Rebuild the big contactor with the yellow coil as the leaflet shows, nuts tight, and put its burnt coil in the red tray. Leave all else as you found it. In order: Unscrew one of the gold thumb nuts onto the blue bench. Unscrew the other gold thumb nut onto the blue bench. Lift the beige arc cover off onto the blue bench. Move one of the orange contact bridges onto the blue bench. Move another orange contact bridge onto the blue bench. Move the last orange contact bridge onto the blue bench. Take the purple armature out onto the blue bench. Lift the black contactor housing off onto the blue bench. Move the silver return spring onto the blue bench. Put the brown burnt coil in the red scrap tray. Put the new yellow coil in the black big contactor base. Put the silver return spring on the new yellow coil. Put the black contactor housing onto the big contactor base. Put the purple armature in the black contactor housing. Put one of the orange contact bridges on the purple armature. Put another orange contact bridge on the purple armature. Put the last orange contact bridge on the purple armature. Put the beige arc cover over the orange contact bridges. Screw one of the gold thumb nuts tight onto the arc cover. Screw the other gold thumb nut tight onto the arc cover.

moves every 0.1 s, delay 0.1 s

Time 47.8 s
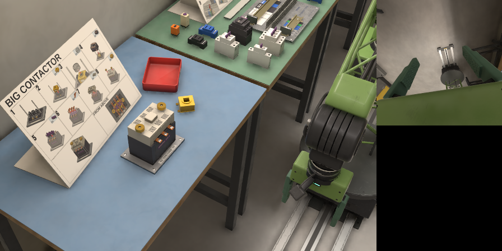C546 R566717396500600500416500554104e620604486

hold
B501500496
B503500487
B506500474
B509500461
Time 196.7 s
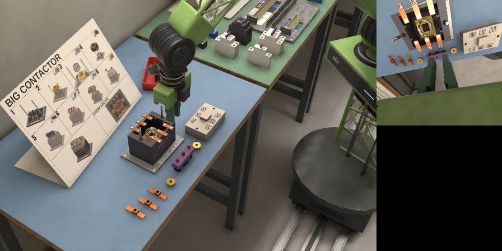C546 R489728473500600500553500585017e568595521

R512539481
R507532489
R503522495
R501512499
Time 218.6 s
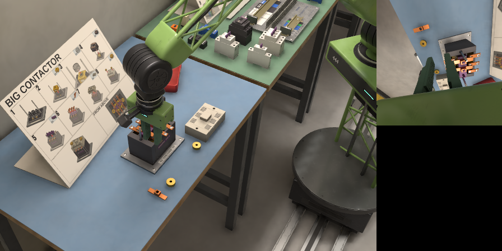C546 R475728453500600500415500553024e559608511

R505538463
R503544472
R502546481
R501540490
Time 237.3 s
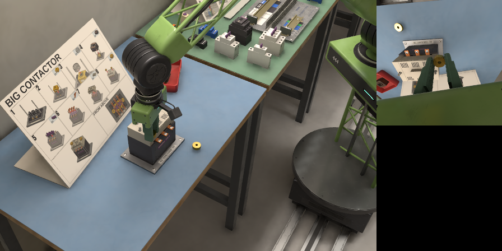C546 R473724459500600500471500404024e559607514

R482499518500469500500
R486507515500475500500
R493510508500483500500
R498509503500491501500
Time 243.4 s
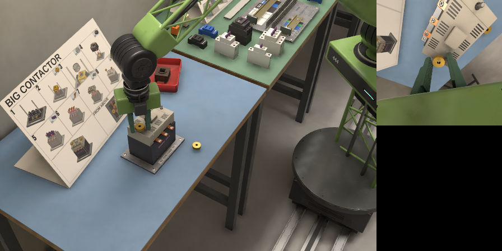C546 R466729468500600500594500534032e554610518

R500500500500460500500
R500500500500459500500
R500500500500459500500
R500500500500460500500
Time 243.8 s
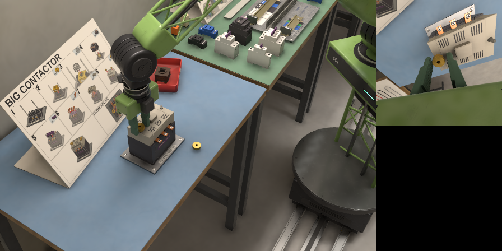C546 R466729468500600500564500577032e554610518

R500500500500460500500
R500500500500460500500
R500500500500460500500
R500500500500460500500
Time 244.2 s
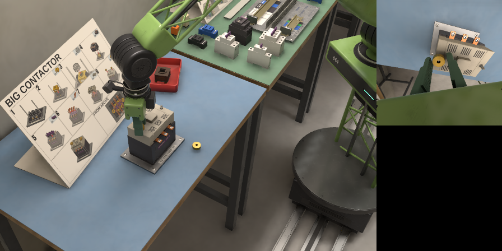C546 R466729468500600500509500600032e554610518

R500500500500460500500
R500500500500460500500
R500500500500459500500
R500500500500459500500
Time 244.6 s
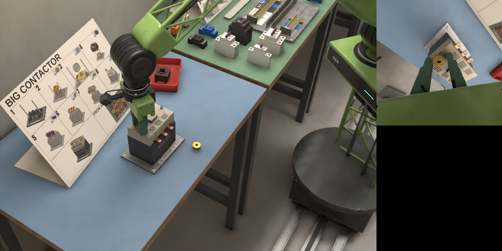C546 R466729468500600500444500583032e554610518

R500500500500460500500
R500500500500460501500
R500500500500460501500
R500500500500460500500
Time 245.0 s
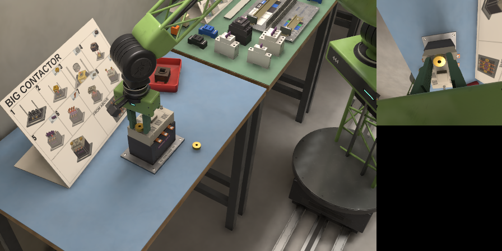C546 R466729468500600500407500536032e554610518

R500500500500460500500
R500500500500460500500
R500500500500460500500
R500501500500459500500
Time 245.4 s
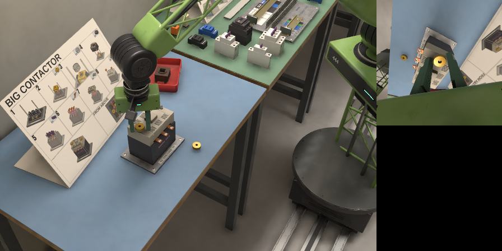C546 R466729468500600500403500478032e554610518

R500500500500459500500
R500499500500460500500
R500500500500460500500
R500500500500460500500
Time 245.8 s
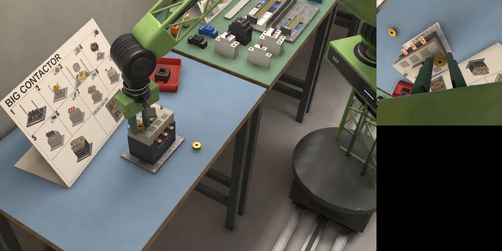C546 R466729468500600500433500426032e553610518

R500500500500460501500
R500500500500460501500
R500500500500461500500
R499500500500473500500
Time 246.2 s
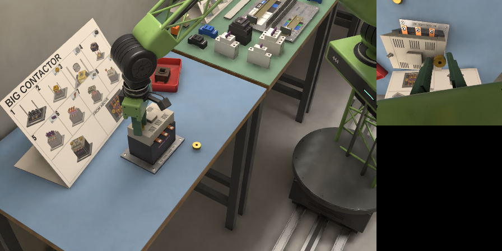C546 R466729468500600500486500401032e554610518

R498500500500490500484
R499500500500512500500
R500500500500530500500
R500500500500538500500
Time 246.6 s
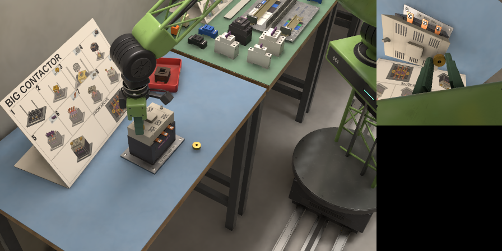C546 R465729468500600500503500400026e553610518

R500500500500540500500
R500500500500541500500
R500500500500541500500
R500500500500540500500
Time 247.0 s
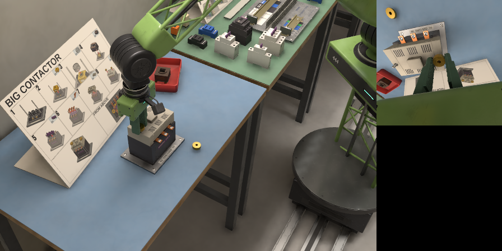C546 R465729468500600500447500415025e553610518

R500500500500540500500
R500500500500540500500
R500500500500540500500
R500500500500541500500
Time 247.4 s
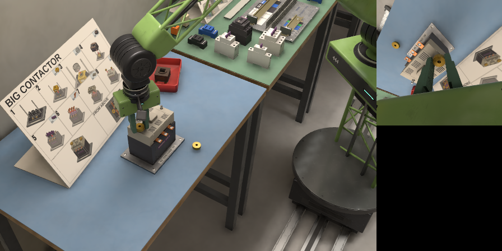C546 R465729468500600500408500460025e553610518

R500500500500541500500
R500500500499540500500
R499500500499540500500
R499500500500540500500
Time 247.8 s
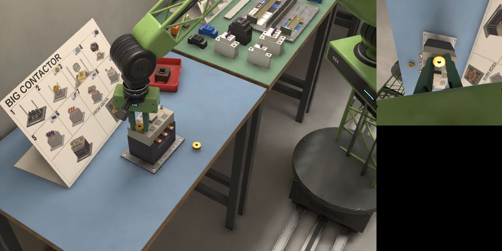C546 R465729468500600500402500519025e553610518

R499500500500540500500
R499500499500541500500
R499500500500541500500
R499500500500540500500
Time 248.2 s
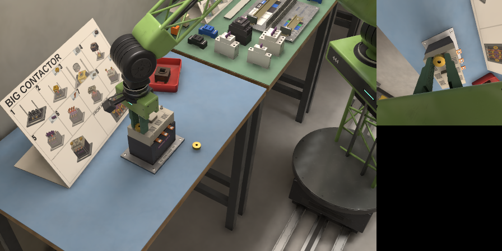C546 R465729468500600500425500566025e553610518

R499500500500540500500
R499500500500540500500
R499500500500541500500
R499500500500541500500
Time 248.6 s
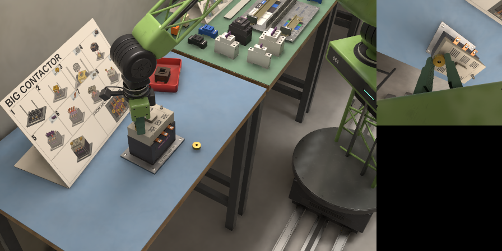C546 R465729468500600500483500599025e553610517

R499500500500540500500
R499500500500540500500
R499500500500540500500
R499500500500540500500
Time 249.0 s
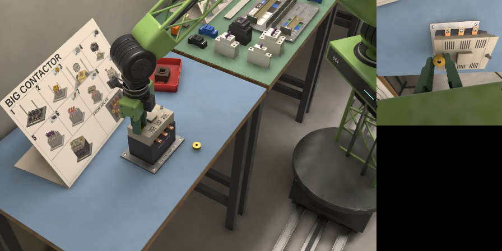C546 R465729468500600500535500594025e553610517

R499500500500541500500
R499500500500541500500
R499500500500540500500
R499500500500540500500
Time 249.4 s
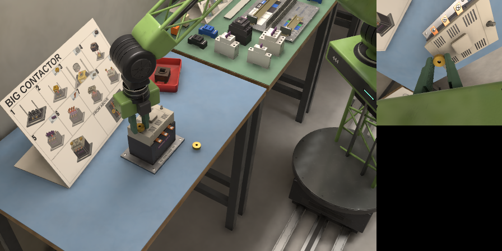C546 R465729468500600500582500557025e553610517

R499500501500540500500
R499500501500540500500
R499500500500541500500
R500500500500540500500
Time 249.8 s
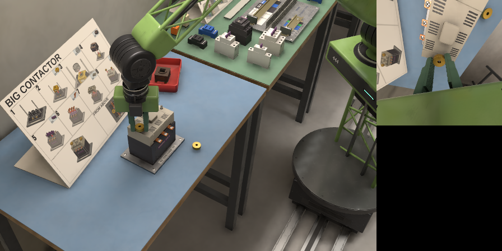C546 R465729467500600500600500493025e553610517

R500500500500528500500
R500500501500512500500
hold
hold
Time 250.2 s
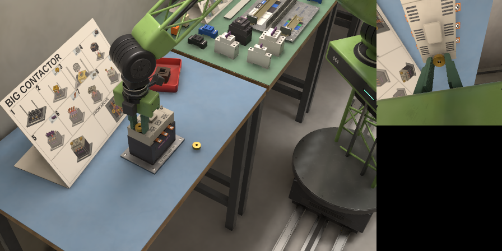C546 R465729468500600500589500455025e553610518

R500500500500483500510
R500500500500467500507
R500500500500460500500
R500500500500459500500
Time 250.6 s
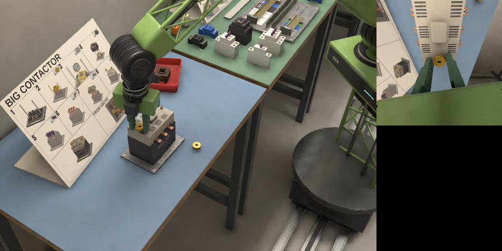C546 R465729468500600500597500476032e553610518

R500500500500459500500
R500500500500460500500
R500500500500460500500
R500500500500460500500
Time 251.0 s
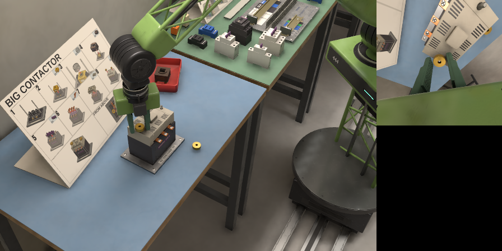C546 R465729468500600500593500536032e553610517

R500500500500460500500
R500500500500460500500
R500500500500460500500
R500500500500460500500
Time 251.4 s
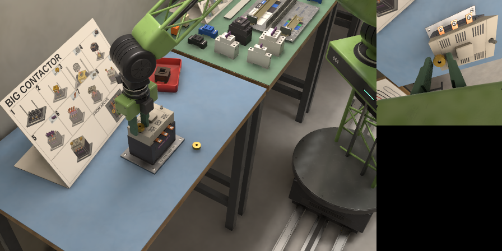C546 R465729468500600500563500578032e553610517

R500500500500459500500
R500500500500459500500
R500500500500460500500
R500500500500460500500
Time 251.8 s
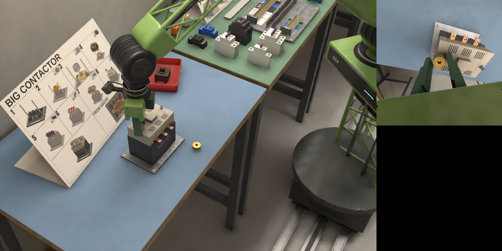C546 R465729468500600500499500600032e553610517

R500500500500460500500
R500500500500460500500
R500500500500460500500
R500500500500460500500
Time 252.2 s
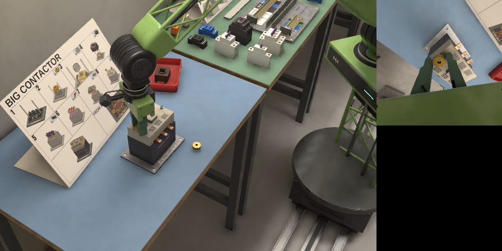C546 R465729468500600500449500586032e553610518

R500500500500460500500
R500500500500459500500
R500500500500459500500
R500500500500460500500
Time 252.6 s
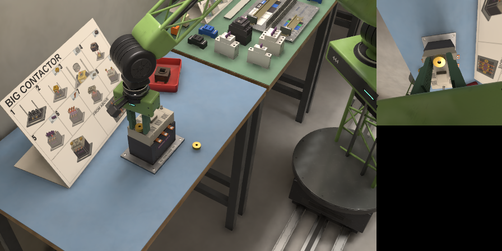C546 R465729468500600500406500535032e553610518

R500500500500460500500
R500500500500460500500
R500500500500460500500
R500500500500460500500
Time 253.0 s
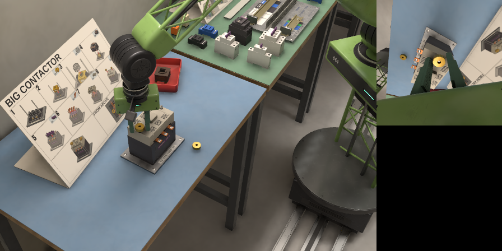C546 R465729468500600500401500483032e553610518

R500500500500460500500
R500500500500460500500
R500500500500459500500
R500500500500459500500
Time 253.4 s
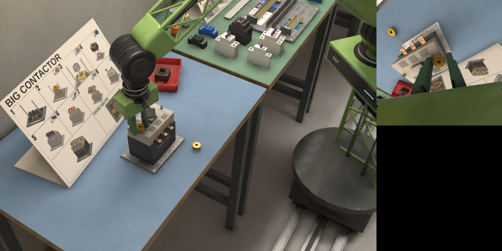C546 R465729468500600500434500425032e553610518

R500500500500460500500
R500500500500460500500
R500500500500464500484
R500500500500490500500
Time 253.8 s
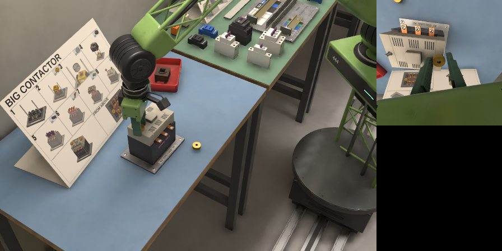C546 R465729468500600500488500401032e553610517

R500500500500521500500
R500500500500537500500
R500500500500541500500
R500500500500541500500
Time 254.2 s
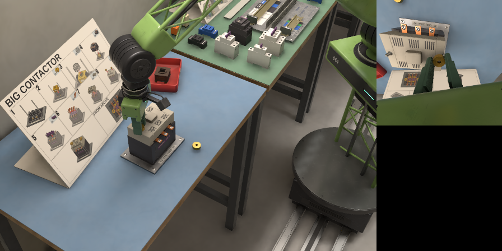C546 R465729468500600500474500404025e553610517

R500500500500540500500
R500500500500540500500
R500500500500540500500
R500500500500540500500
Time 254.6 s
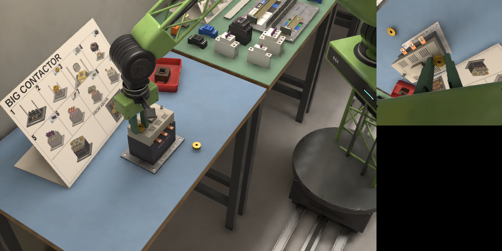C546 R465729468500600500423500436025e553610518

R500500500500541500500
R500500500500541500500
R500500500500540500500
R499500500500540500500
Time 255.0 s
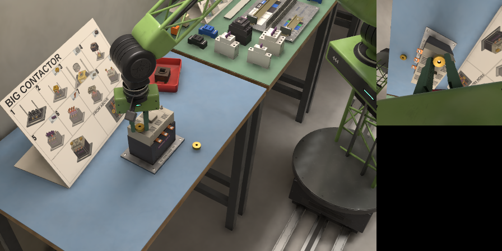C546 R465730468500600500400500491025e553610518

R499500500500540500500
R499500500500540500500
R500500500500540500500
R499500500500541500500
